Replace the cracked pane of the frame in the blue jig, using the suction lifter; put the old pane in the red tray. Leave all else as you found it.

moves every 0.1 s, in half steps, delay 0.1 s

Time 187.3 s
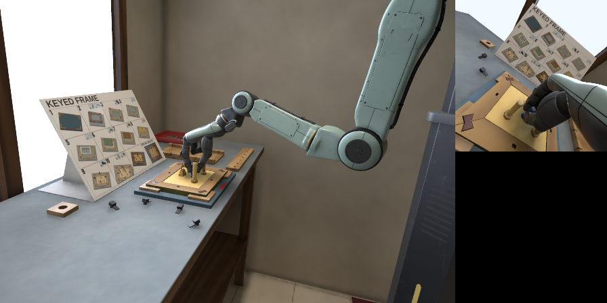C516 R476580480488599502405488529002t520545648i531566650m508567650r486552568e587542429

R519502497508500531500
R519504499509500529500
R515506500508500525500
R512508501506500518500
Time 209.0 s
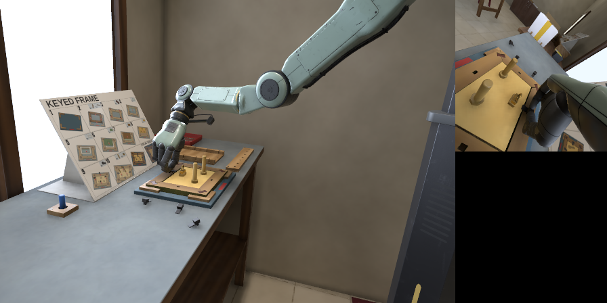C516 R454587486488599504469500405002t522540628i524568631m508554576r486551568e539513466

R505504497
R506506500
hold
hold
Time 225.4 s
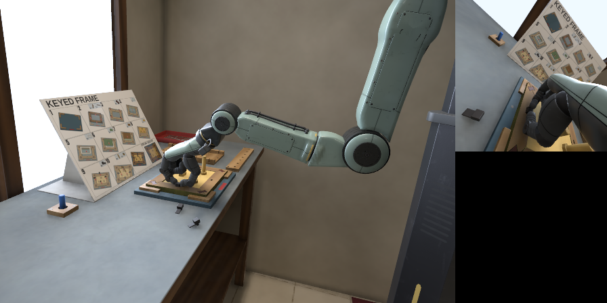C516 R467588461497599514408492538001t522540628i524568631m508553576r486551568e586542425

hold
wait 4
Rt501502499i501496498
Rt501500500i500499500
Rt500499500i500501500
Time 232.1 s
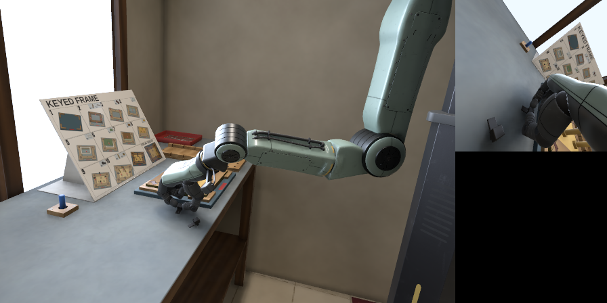C516 R471593436501595532406490533003t523539628i524569630m508553588r486549579e592543422

R504492501m500500496
R504482501t501506498i501494498m500500496r500500497
R503466503m500500496r500500497
R503450503m500500496r500500497
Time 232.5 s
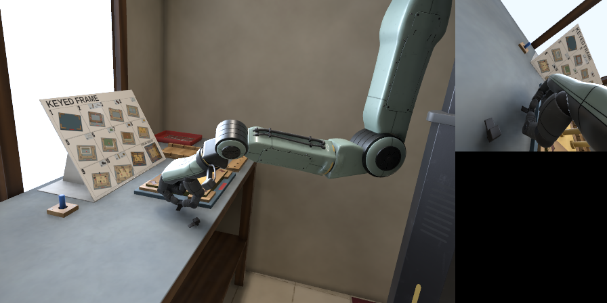C516 R471590436501595532406490533002t522540628i525568630m508553583r486549574e592543422

R502426507m500500496r500501497
R504412516498500499500m500500496r500501497
R508428548494500500500
R514454580491500502500m500501497r500501497
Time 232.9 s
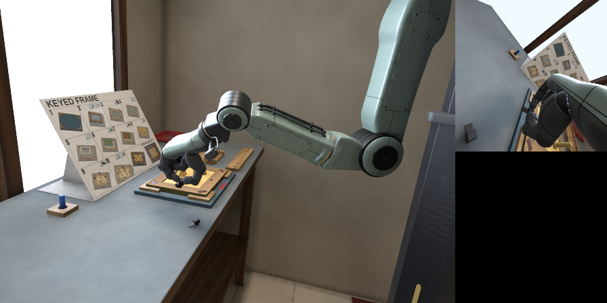C516 R472572441500595530406490533002t523539628i525568631m508553578r486550570e590543422

R516478602489502503500
R519494608487502503500
R518502610488502505500r500501499
R518502610488500505500
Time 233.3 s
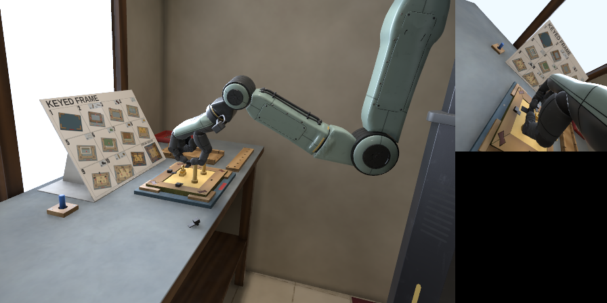C516 R474569460499598522406491534002t523539628i525568631m508554576r486550568e590543423

R519502608489500503500
R519502608489502503500
R519502608488502505500
R519504608488502505500
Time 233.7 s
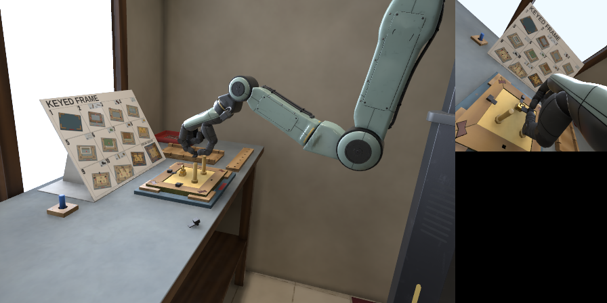C516 R477569483495599513407491535002t523539628i525568631m508554576r486551567e585542428

R519512607489502503500
R518526598489502503500
R513550568493502502500
R510570534498500501500
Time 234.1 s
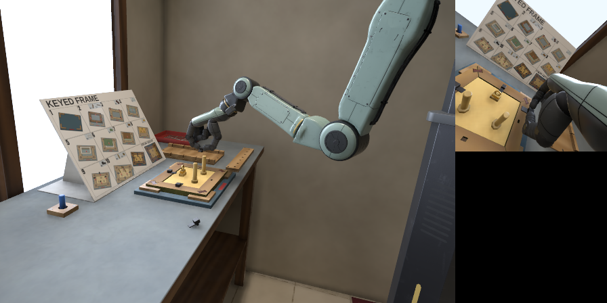C516 R480573505493600503407492537002t523539628i524568631m508554576r486551567e579540439

R506562510500500500500
R502540499
R502522494
R502512494
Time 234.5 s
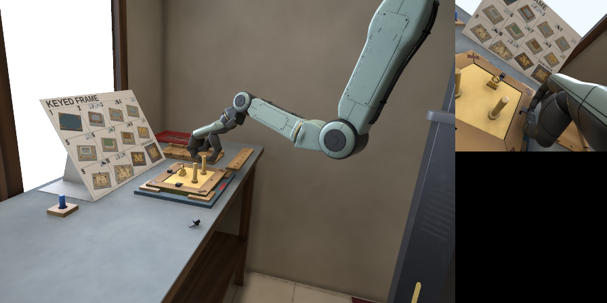C516 R481584508493600502407492537002t523539628i524568631m508554576r486551567e579540440

hold
hold
R502500494
hold
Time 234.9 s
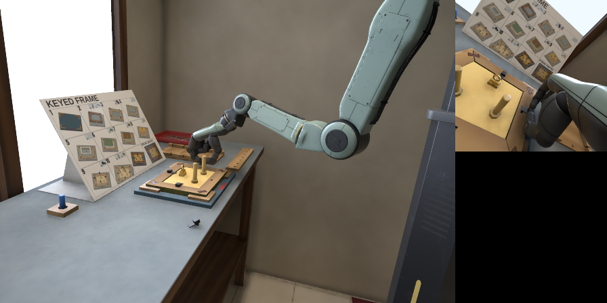C516 R481585508493600503407492537002t523539628i524568631m508554576r486551567e579540439

hold
hold
hold
hold
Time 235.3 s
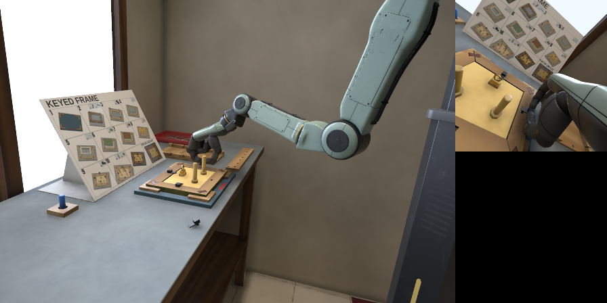C516 R481585507493600503407492537002t523539628i524568631m508554576r486551567e580540439

R501498496
R502498494
hold
hold
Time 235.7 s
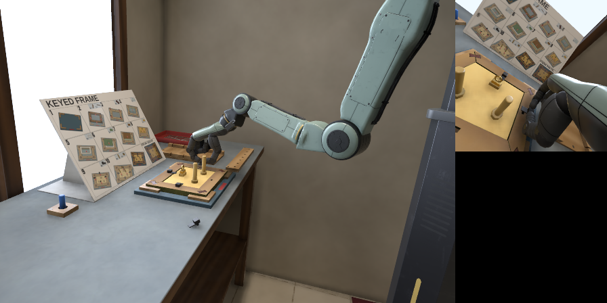C516 R481585506493600503407492537002t523539628i524568631m508554576r486551567e580540438

hold
hold
hold
hold
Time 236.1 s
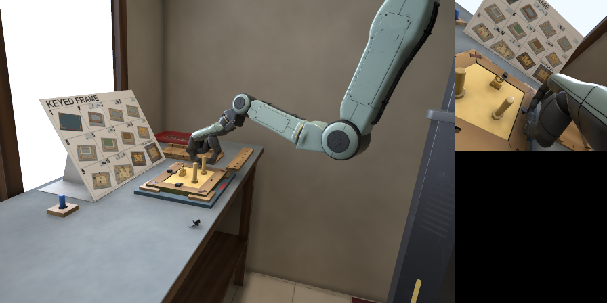C516 R480585506493600503407492537002t523539628i524568631m508554576r486551567e580540438

hold
hold
hold
hold
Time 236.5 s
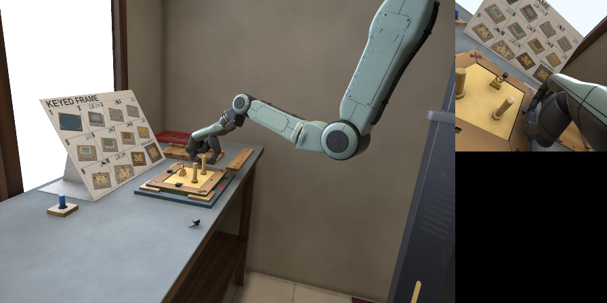C516 R480585506493600503407492537002t523539628i524568631m508554576r486551567e580540439

hold
hold
hold
hold
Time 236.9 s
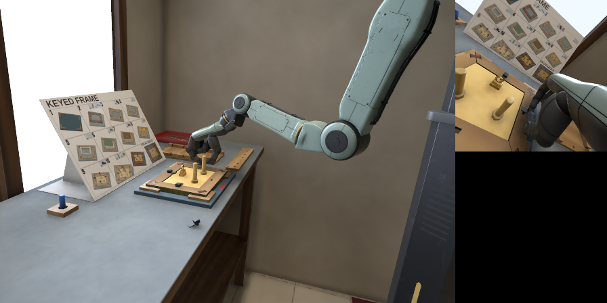C516 R480585506493600503407492537002t523539628i524568631m508554576r486551567e580540439

hold
hold
hold
hold
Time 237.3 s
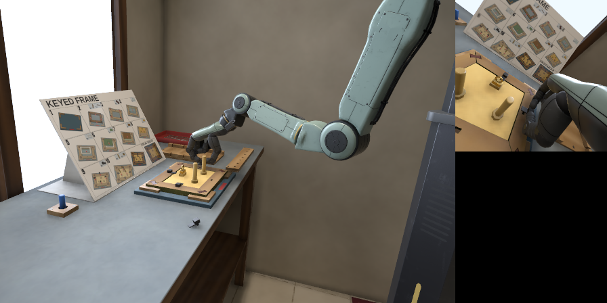C516 R480585506493600503407492537002t523539628i524568631m508554576r486551567e580540439

hold
R504500501
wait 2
Rt500505499i501494497
hold
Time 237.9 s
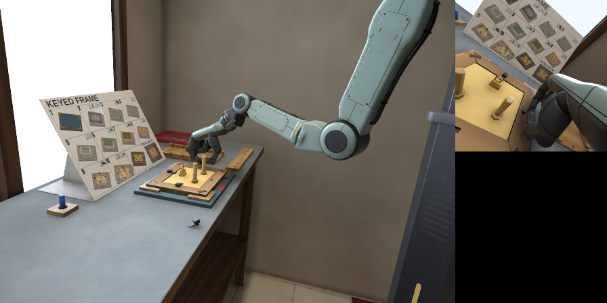C516 R480585506493600503407492537002t522539628i524568631m508554576r486551567e580540439

hold
R500504492501502502500
R498506483501504504500
R500506484
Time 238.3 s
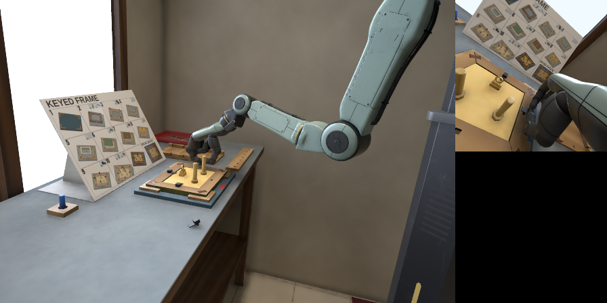C516 R480586505491600503408490538002t522539629i525567631m508554576r486551567e581541438

R502506494501500502500
R500508500
R499508502
R501506502
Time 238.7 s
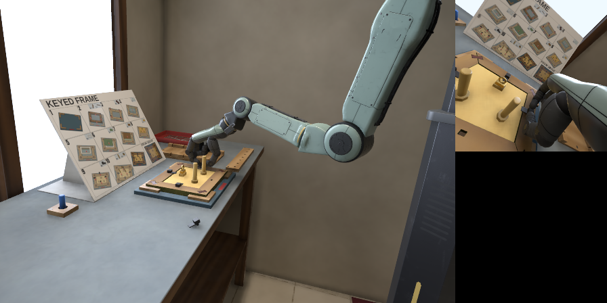C516 R479587504490599504408489538002t522539629i525567631m508554576r486551567e581541437

R501506502
R504506501
R504506499
R505506497
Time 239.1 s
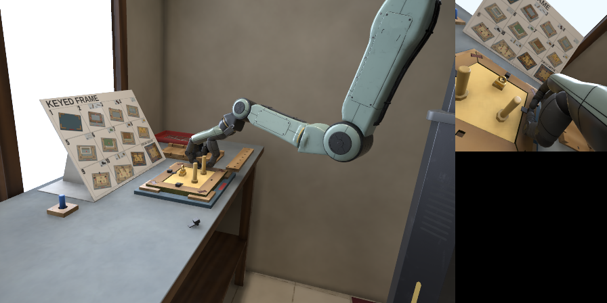C516 R479588505490599504408489538002t522539629i525567631m508554576r486551567e581541437

hold
hold
R504502501
Rt501505498i501495497
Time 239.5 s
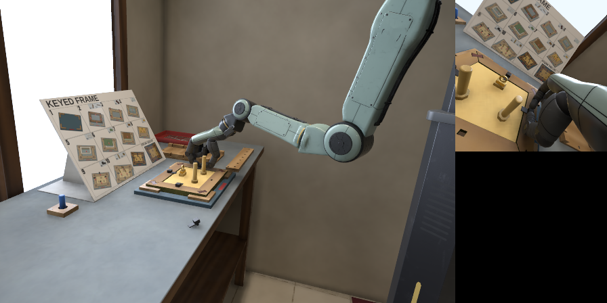C516 R479588504490599504408489538002t522539629i525567631m508554576r486551567e581541437

Rt500502499i500498499
Rt500499500i500501500
hold
Rt500499500i500501500
Rt500499500i500501500
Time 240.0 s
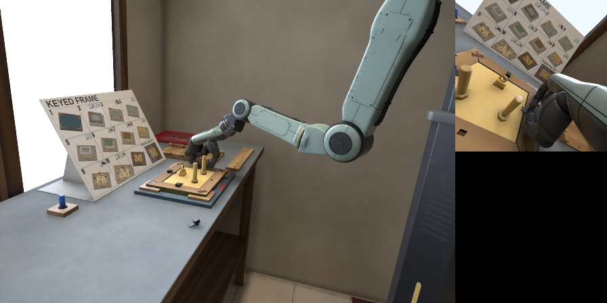C516 R479588504490599504408489538004t522538629i524569631m508554576r486551567e581541437

Rt500497500i500502500
Rt500493502i499508500m500499503r500499502
Rt501493501i499510500m500499507r500499506
Rt500497500i499507500m500500507r500497508
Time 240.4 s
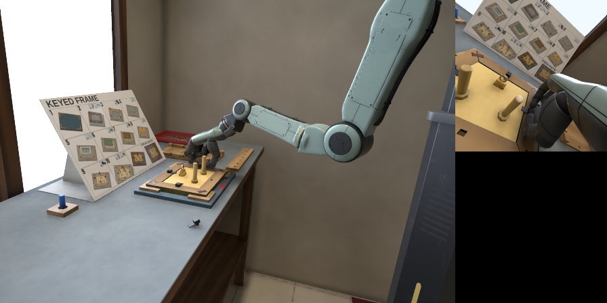C516 R479588504490599504408489538009t522534629i524572631m508553576r486551568e581541437

Rt500501499m500500507r500498508
R504494501m499500507r500499506
R506484500t500502500
R520486493499498498500t500501500m500500503
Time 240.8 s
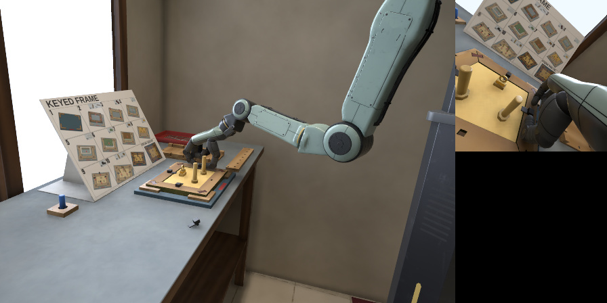C516 R479588504490599504408489538014t522532629i523579631m508553586r487548578e581541437

R535496484496496493500
R530506487
R514516495499498498500
R504524499
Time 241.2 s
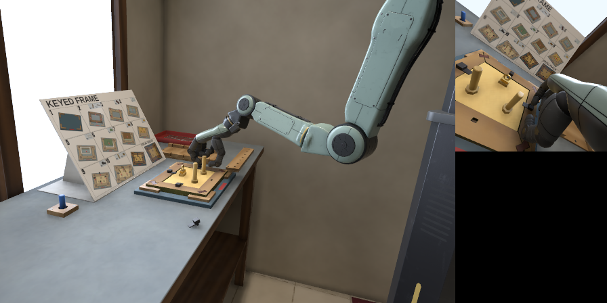C516 R484586502493600503407493537013t522533629i523579631m508553589r486548579e583541436

R504528499
R507528498
hold
R509504496i499502504
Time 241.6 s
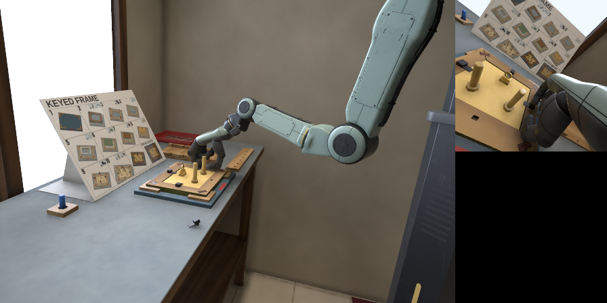C516 R484588502492600503407491536013t522533629i524578627m508553589r486548579e583541436

R509478498i499503505
R504474499
Ri500500501
Ri500499499
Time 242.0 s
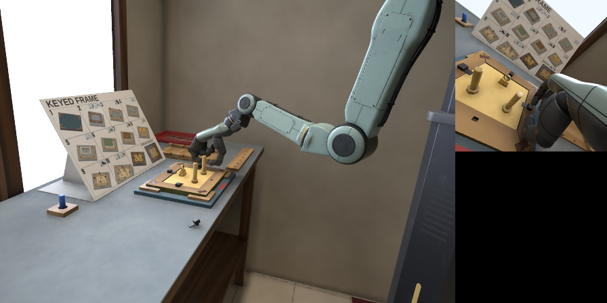C516 R484584502493600502407493536014t522533629i523581632m508553589r486548579e583541436

hold
hold
Ri500499499
R504500501
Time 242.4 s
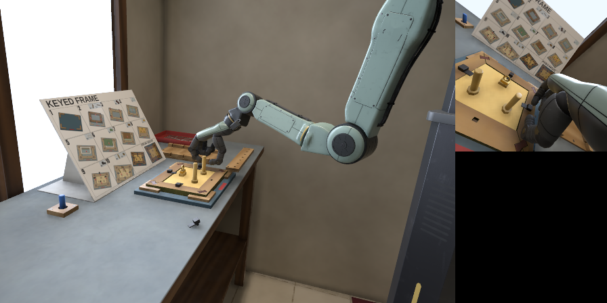C516 R484584502494600502407493536014t522533629i523580631m508553589r486548579e583541436

hold
R503502503
hold
hold
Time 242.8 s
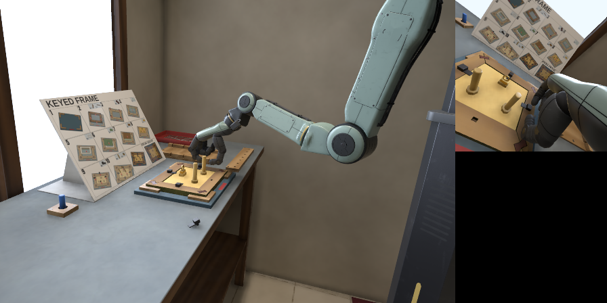C516 R484584502494600502407493536013t522533629i523579631m508553589r486548579e583541436

hold
R504482499
R503462497
R503442482500504500500
R503432464500508500500
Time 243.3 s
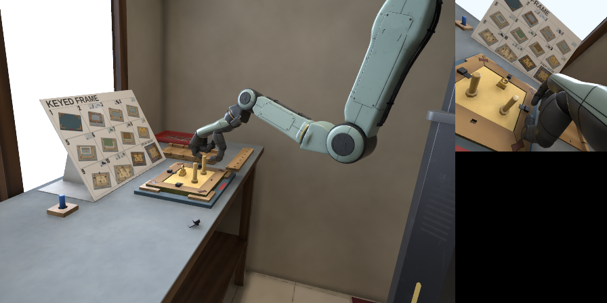C516 R484578502493600502407493537013t522533629i523579631m508553589r486548579e583541436

R503450433500516500500
R502478405500522500500
R502496393502524501500
R502500393502524501500
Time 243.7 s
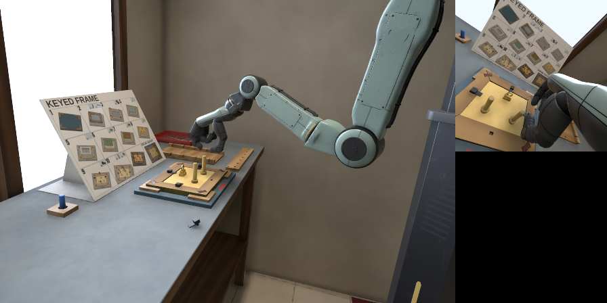C516 R485569489493600503412493547013t522533629i523579631m508553589r486548579e587542429

R501502397500524500500
R499502402500522500500
R502504405500522500500
R504502408500522500500
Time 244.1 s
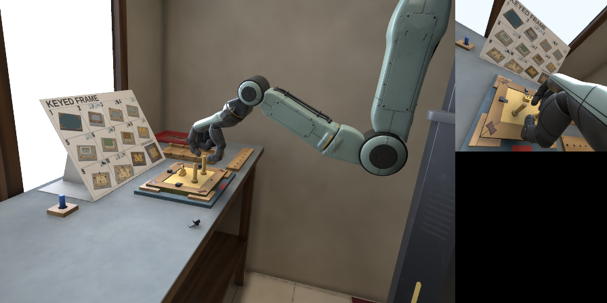C516 R484569466494600507422491562013t522533629i523579631m508553589r486548579e596543422

R506502408498522499500
R505502410498522501500
R505502410498522501500
R503502404498524499500
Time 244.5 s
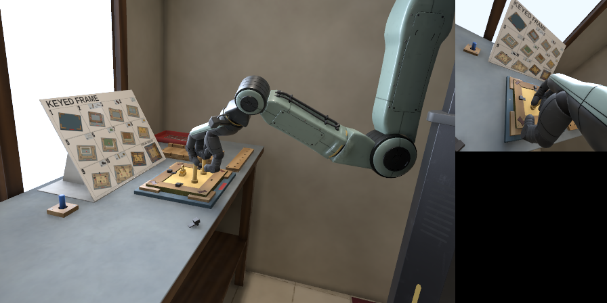C516 R485569442494599509436490576013t522533629i523579630m508553589r486548579e597543422

R499510401499524498500
R499530402499522498500
R500552423499516498500
R501572459499508498500
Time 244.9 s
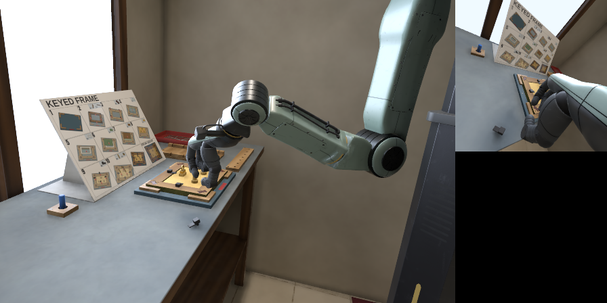C516 R484573421495599510450489586013t522533629i523579630m508553589r486548579e590543420

R503574488
R504556501
R503534503
R502518501
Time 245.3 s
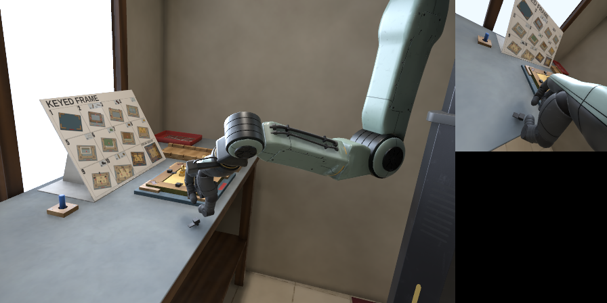C516 R485585418497599510452489587013t522533629i523579630m508553589r486548579e590543420

R502508501
R504504501
hold
hold
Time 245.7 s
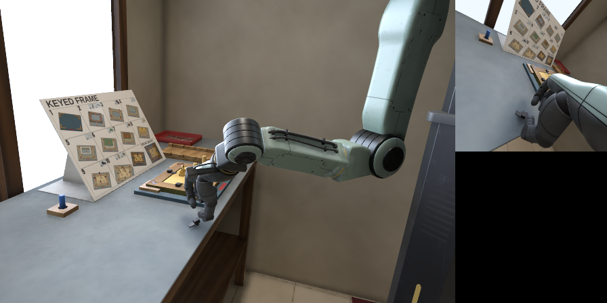C516 R484587418497599510452490587013t522533629i523579630m508553589r486548579e591543420

hold
hold
hold
hold
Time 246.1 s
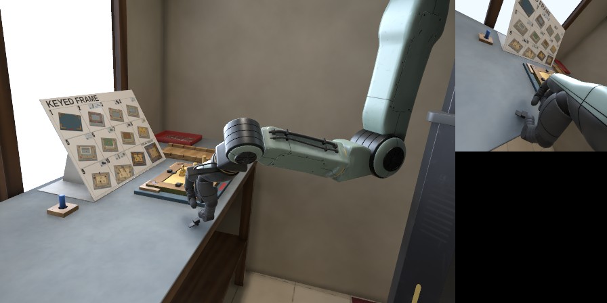C516 R485587418497599510452490587013t522533629i523579630m508553589r486548579e591543420

hold
hold
R499518502500506500500
R499532502500510500500
R500530500499508502500
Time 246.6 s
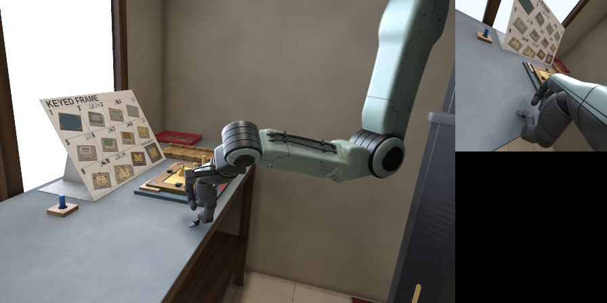C516 R484591418497599510455490589013t522533629i523579630m508553589r486548579e589543419

R500520500499504502500
R502512501500502500500
R502508501500502500500
hold
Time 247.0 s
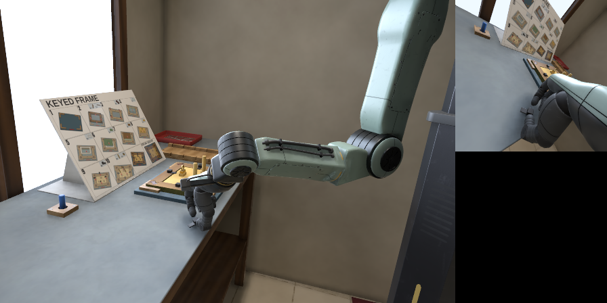C516 R484593418497599510458490590013t522533629i523579630m508553589r486548579e589543419

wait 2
Rt500503500i500497500
Rt500505500i500495500
hold
Ri500495500
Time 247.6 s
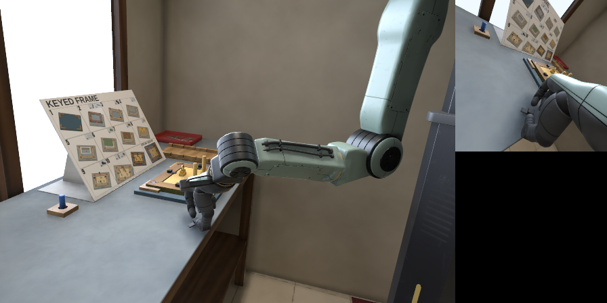C516 R484594418497599510458490590008t522537629i524575631m508553589r486548579e589543419

Ri500495500
Rt500502500i501495500
Rt500502500i501495500
Rt500504500i500495500
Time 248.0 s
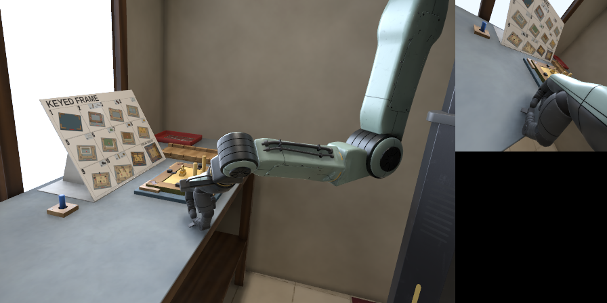C516 R484594418497599510458490590003t522539629i524570631m508553589r486548579e589543419

Rt500501499i500499499
Rt501503497i501497497m500500497r500500498
Rt501505496i501495496m500500496r500500496
Rm500500496
